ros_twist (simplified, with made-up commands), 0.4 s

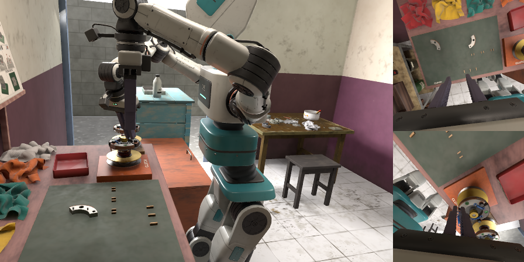R 415 -1 1024, -24 -31 -92, 82 -57 -2, 10. L 406 371 1177, 0 0 -100, 0 -100 0, 44. Base. Camera 390 1071 1368, -20 -94 -29, -98 19 7

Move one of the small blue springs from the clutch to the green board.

right_twist: {linear: {x: -0.092, y: 0.190, z: -0.044}, angular: {x: 0.38, y: -0.16, z: 0.37}}
right_gripper: {position: 0.000}
left_twist: {linear: {x: 0.000, y: 0.000, z: 0.000}, angular: {x: 0.00, y: 0.00, z: 0.00}}
left_gripper: {position: 0.044}
cmd_vel: {linear: {x: 0.000, y: 0.000}, angular: {z: 0.000}}
